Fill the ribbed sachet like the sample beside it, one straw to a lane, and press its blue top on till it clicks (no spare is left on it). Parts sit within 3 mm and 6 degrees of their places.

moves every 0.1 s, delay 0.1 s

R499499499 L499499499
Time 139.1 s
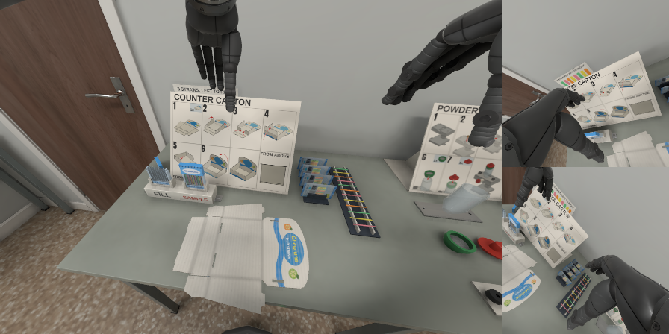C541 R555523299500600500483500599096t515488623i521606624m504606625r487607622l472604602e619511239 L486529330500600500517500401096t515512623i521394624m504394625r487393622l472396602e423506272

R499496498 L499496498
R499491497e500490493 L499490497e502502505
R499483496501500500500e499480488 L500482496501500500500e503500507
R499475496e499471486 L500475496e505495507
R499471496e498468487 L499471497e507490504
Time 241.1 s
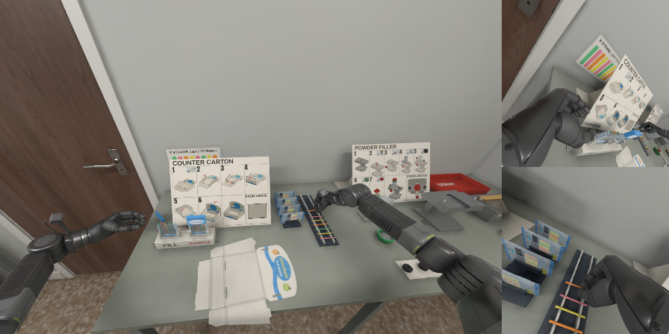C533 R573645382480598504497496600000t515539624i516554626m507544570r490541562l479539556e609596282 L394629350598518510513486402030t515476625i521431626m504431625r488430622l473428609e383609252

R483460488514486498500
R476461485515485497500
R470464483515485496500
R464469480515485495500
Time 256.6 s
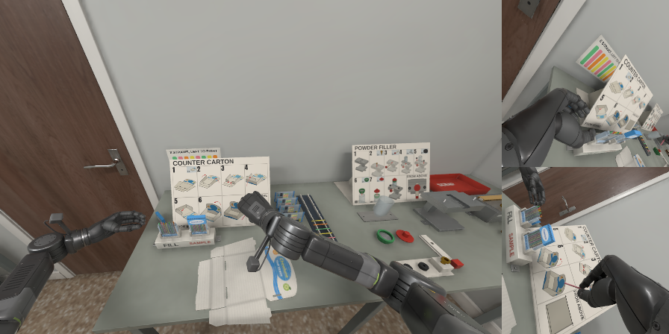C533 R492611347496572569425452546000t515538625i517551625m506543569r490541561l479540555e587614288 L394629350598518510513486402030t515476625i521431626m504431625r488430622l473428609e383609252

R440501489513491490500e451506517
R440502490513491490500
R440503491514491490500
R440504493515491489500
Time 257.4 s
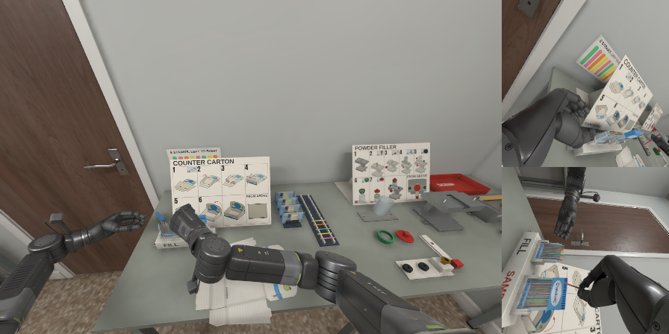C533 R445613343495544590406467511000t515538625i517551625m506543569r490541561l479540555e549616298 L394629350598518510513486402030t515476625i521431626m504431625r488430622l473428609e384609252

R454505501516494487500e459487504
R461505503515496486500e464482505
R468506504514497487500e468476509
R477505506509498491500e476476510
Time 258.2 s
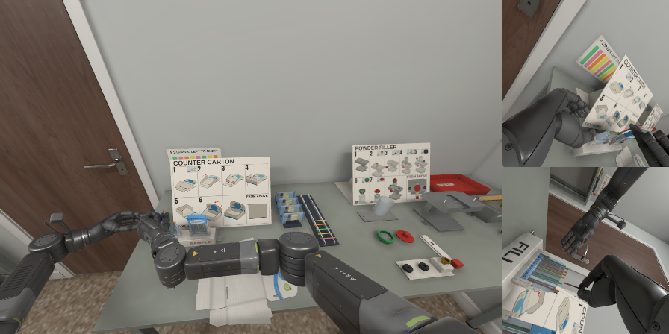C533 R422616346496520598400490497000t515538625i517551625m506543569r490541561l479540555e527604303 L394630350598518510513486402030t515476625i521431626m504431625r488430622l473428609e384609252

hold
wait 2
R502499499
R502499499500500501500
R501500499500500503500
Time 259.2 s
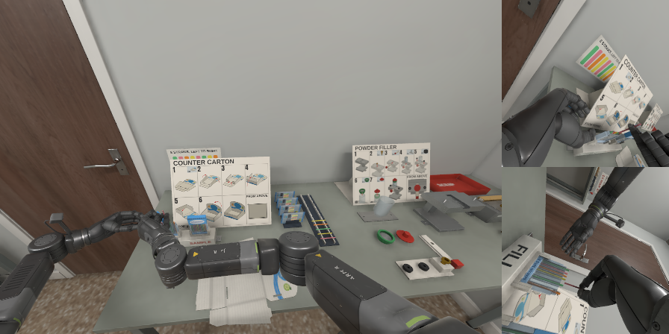C533 R422617347495521598401487497000t515538625i517551625m506543569r490541561l479540555e527604303 L394630350598518510513486402030t515476625i521431626m504431625r488430622l473428609e384609252

R501507499
R501509499
R501511499
R501512499
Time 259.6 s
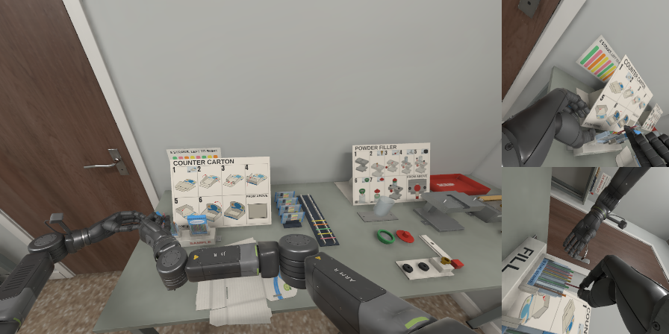C533 R422620347495521598401487497000t515538625i517551625m506543569r490541561l479540555e527605302 L394630350598518510513486402030t515476625i521431626m504431625r488430622l473428609e384609252

R501510499
R501506500
R501502499
hold
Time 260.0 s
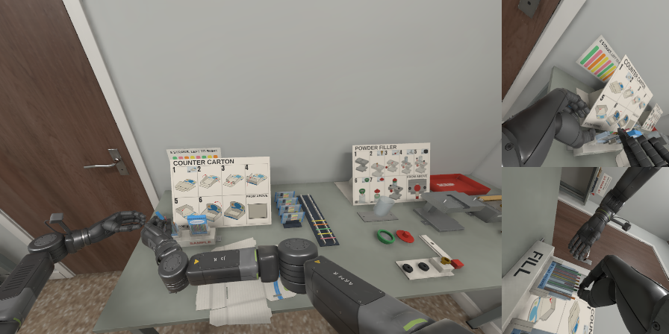C533 R422625347495521598401487497000t515538625i517551625m506543569r490541561l479540555e527607301 L394630350598518510513486402030t515476625i521431626m504431625r488430622l473428609e384609252

hold
hold
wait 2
R502499500
R503499500
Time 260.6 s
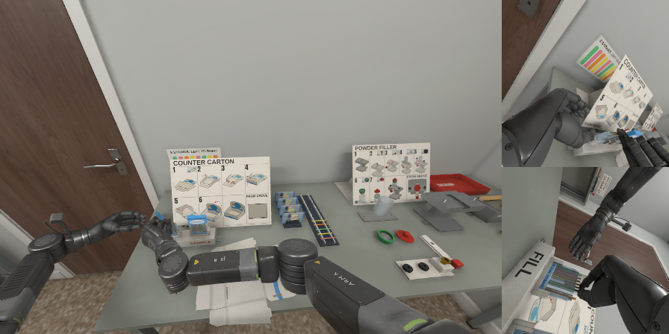C533 R422625347495521598401487497000t515538625i517551625m506543569r490541561l479540555e527607301 L394630350598518510513486402030t515476625i521431626m504431625r488430622l473428609e384609252

hold
hold
hold
Rt502505499i500499500
Rt501502500i500499500
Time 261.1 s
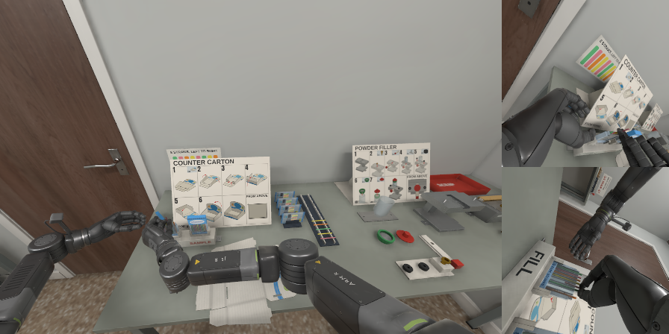C533 R422625347495521598401487497000t515538625i517551626m506543569r490541561l479540555e527607301 L394630350598518510513486402030t515476625i521431626m504431625r488430622l473428609e384609252

Rt500499500i500501500
Rt500498500
Rt500498499i500502500
Rt500498499i499504501
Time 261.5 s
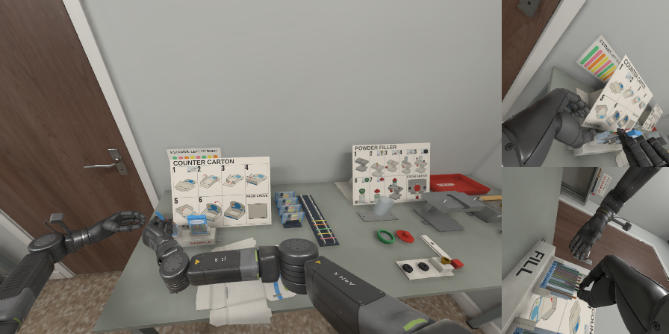C533 R422625347495521598401487497000t515536625i517551626m506543569r490541561l479540555e527607301 L394630350598518510513486402030t515476625i521431626m504431625r488430622l473428609e384609252

Rt500495500i499509501m500500501r500500501l500500501
Rt500495500i498514501m500500503r500500502l500500502
R501498499t500499500i499508500m500500504r500499503l500499503
Rt500502500i500502499m500500504r500499503
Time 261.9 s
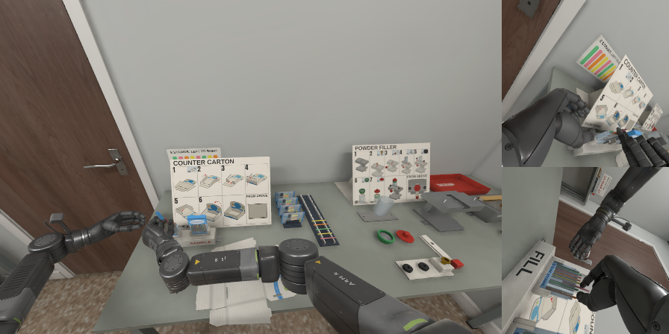C533 R422625347495521598401487497004t515531625i516558627m506543570r491541562l478540556e527607301 L394630350598518510513486402030t515476625i521431626m504431625r488430622l473428609e384609252

R501498498t500504500i500498499
R503495494498500503500r499500502l501500501
R507492489494501507500
R515487486490502511500
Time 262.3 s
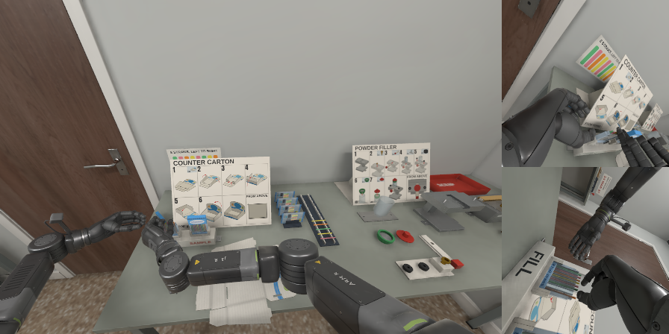C533 R422625346494521598401486497002t515534625i516560626m506543574r490540565l479539559e527608301 L394630350598518510513486402030t515476625i521431626m504431625r488430622l473428609e384609252

R522484486487504513500e518507500
R531482488486506514500e524508501
R538481490485507514500e528509500
R547481493485508513500e534511499
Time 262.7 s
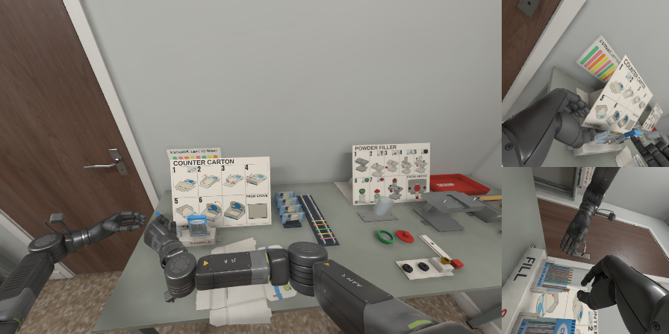C533 R429620341494535593405470505001t515535625i516559626m506543574r490540566l479539559e534611301 L394630350598518510513486402030t515476625i521431626m504431625r488430622l473428609e384609252

R553481496485509513500e537509498
R558484499486510512500
R560486502486510511500
R562488505487511510500
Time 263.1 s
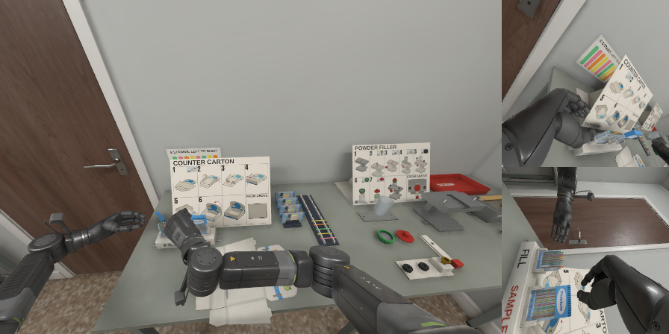C533 R445615339496550586411458520001t515535625i516559626m506543574r490540566l479539559e548614300 L394629350598518510513486402030t515476625i521431626m504431625r488430622l473428609e384609252

R562490508487511510500e544502493
R562493510488511510500e547499492
R562495511489510510500e549496491
R562497512489510510500e549495487
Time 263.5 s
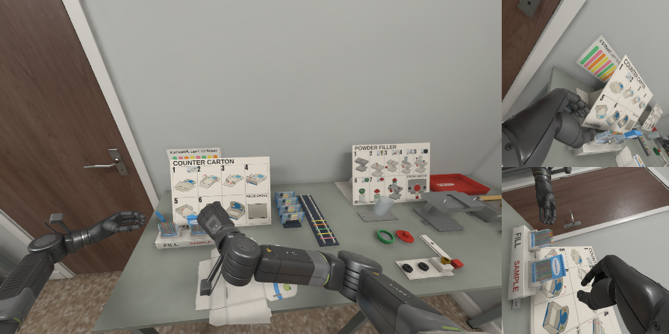C533 R471611341499565576423451541001t515535625i516559626m506543574r490540566l479539559e566616297 L394630350598518510513486402030t515476625i521431626m504431625r488430622l473428609e384609252

R561498513489510509500e550492485
R560500514489510509500e549489483
R561503515489510509500e551485480
R561505516488509509500e551482478
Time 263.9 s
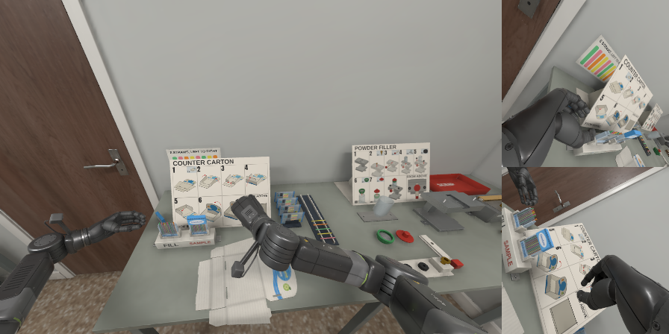C533 R494611345499576565436449558001t515535625i516559626m506543574r490540566l479539559e585613292 L394630350598518510513486402030t515476625i521431626m504431625r488430622l473428609e383609252

R561506517488509509500e549479476
R560508518488510510500e546476476
R559510518489510510500
R558512519488510509500
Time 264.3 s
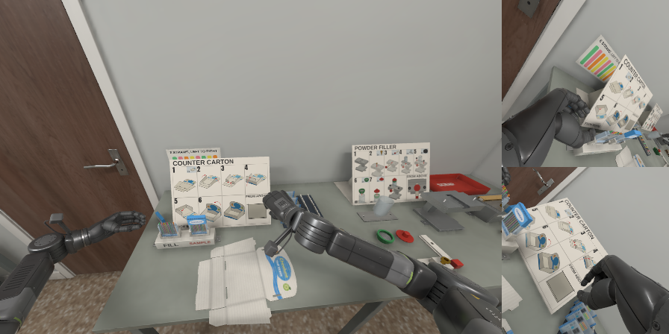C533 R517614351496585553450452572001t515535625i516559626m506543574r490540566l479539559e603605283 L394629350598518510513486402030t515476625i521431626m504431625r488430622l473428609e383609252

R558514519487509509500
R557516520487509509500
R557518520486510509500
R555520520486510509500
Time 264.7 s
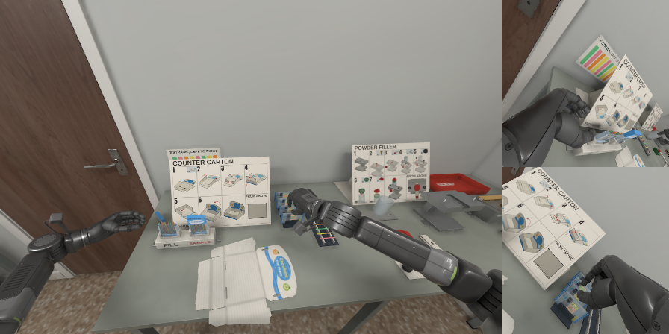C533 R538620358490591539466460585001t515535625i516559626m506543574r490540566l479539559e616594274 L394629350598518510513486402030t515476625i521431626m504431625r488430622l473428609e383609252

R553522520485511508500
R550526520484511508500
R546528519483511507500
R540529517483512505500
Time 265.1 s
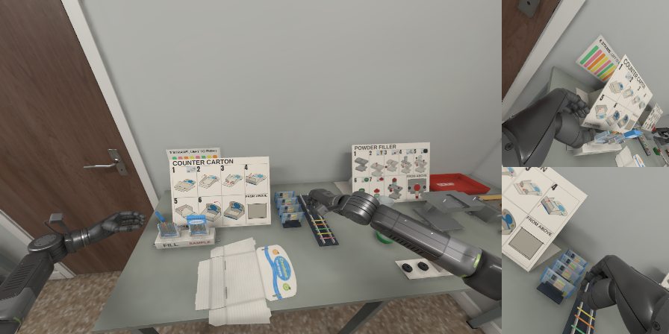C533 R558629365484596522482475595001t515535625i516559626m506543574r490540566l479539559e621587270 L394629350598518510513486402030t515476625i521431626m504431625r488430622l473428609e383609252

R534528514484512503500
R526529511487509502500
R520528508492506501500
R512523504496503500500
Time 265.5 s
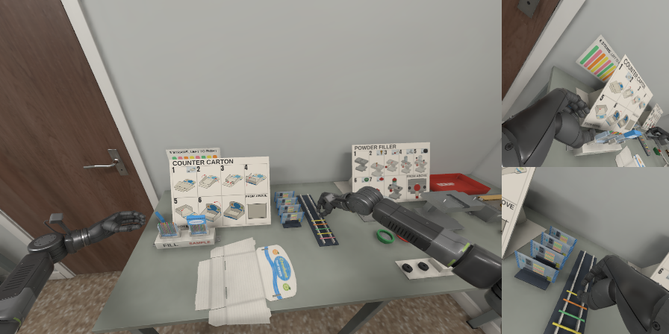C533 R572640370480598505498495600001t515535625i516559626m506543574r490540566l479539559e618589273 L394629350598518510513486402030t515476625i521431626m504431625r488430622l473428609e383609252

R506516501
R502509500
hold
R500500499
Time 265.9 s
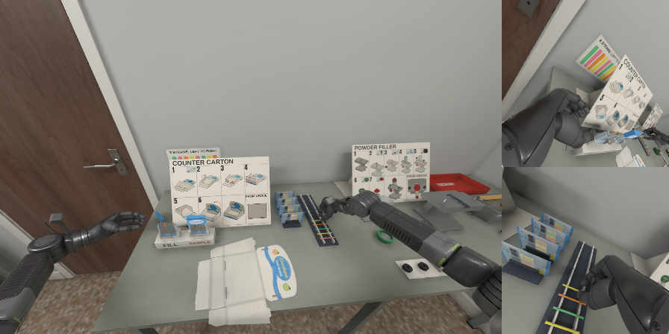C533 R575647371480598501500499600001t515535625i516559626m506543574r490540566l479539559e616592275 L393629350598518510513486402030t515476625i521431626m504431625r488430622l473428609e383609252

R500499499
hold
hold
R500499499
hold
R499499499
R499499499
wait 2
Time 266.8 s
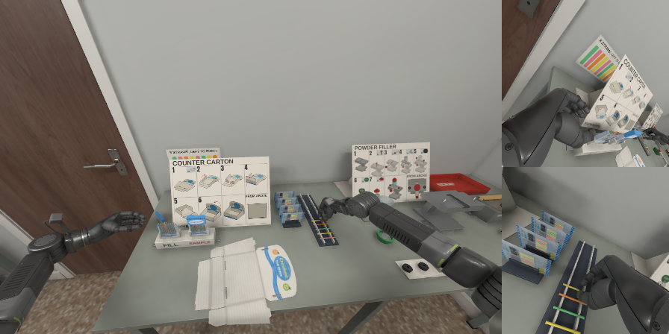C533 R575648371480598502500498600001t515535625i516559626m506543574r490540566l479539559e616592275 L394629350598518510513486402030t515476625i521431626m504431625r488430622l473428609e383609252

R499503498
R499507498
R499509498
R500507499
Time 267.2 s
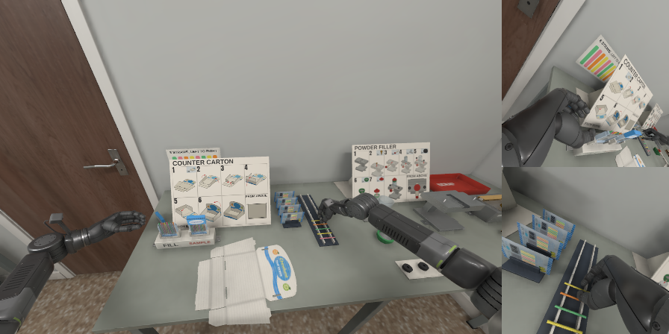C533 R575649371480598501500499600001t515535625i516559626m506543574r490540566l479539559e616593274 L394629350598518510513486402030t515476625i521431626m504431625r488430622l473428609e383609252

R500504499
hold
hold
Rt500503500i500496500
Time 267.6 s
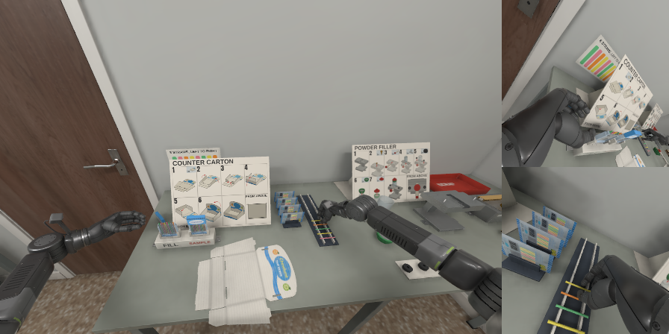C533 R575652371480598502500498600001t515535624i516559626m506543574r490540566l479539559e616594274 L394629350598518510513486402030t515476625i521431626m504431625r488430622l473428609e383609252

Rt500505500i501494500
Rt500505500i501494500
Rt500505500i501494500
Rt500503498i500495498r500500499
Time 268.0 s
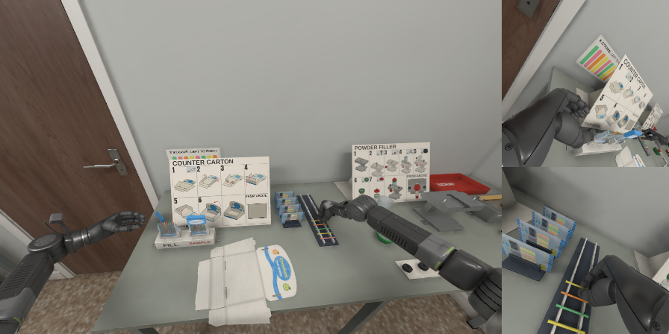C533 R575652371480598501500499600000t515539625i516555626m506543574r490540566l479539559e616594274 L394629350598518510513486402030t515476625i521431626m504431625r488430622l473428609e383609252

Rt501504498i501495498m500500498r500500497l500500498
R500497499i501496498m500500497
R500492499i500499499m500500497r500500497l500500497
R499484498501499500500m500500497
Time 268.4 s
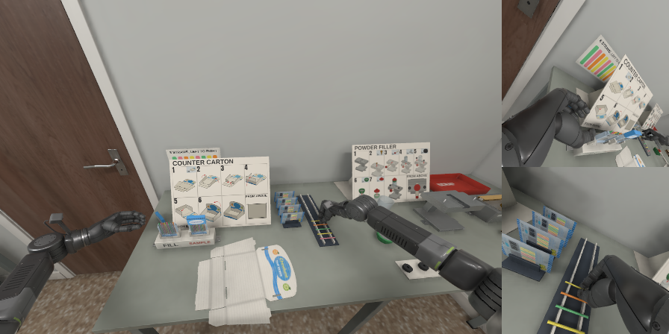C533 R575651371480598501500499600000t515537625i517551625m506543571r490540564l479539557e616594274 L394629350598518510513486402030t515476625i521431626m504431625r488430622l473428609e383609252

R497474497504497500500e509486496
R495466495507494500500m500500498r500501498l500501499
R490459491512490498500
R484455487515488497500
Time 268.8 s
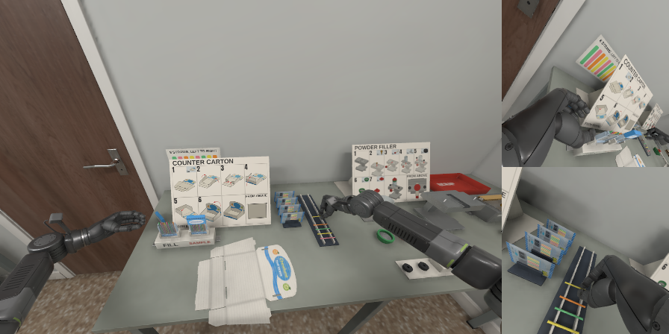C533 R574641370480598506495492600000t515537625i517551625m506543569r490541561l478540555e619589273 L394629350598518510513486402030t515476625i521431626m504431625r488430622l473428609e383609252

R475456482516487496500
R469460480516487495500
R462465478515487494500
R456469477515487492500
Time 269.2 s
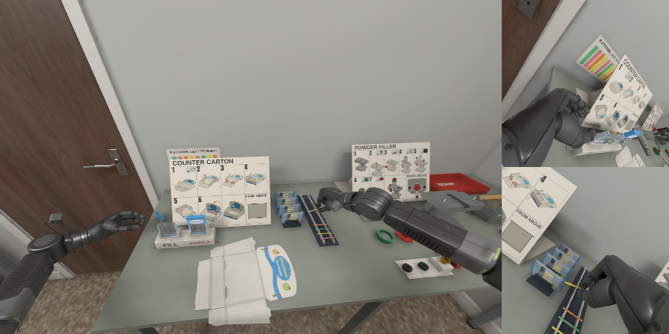C533 R564625365484596524477473594000t515537625i517551625m507543568r490541561l478540555e624582268 L393629350598518510513486402030t515476625i521431626m504431625r488430622l473428609e383609252

R450474477515487492500
R446479477515488491500
R444483478514488491500
R443486479513489491500
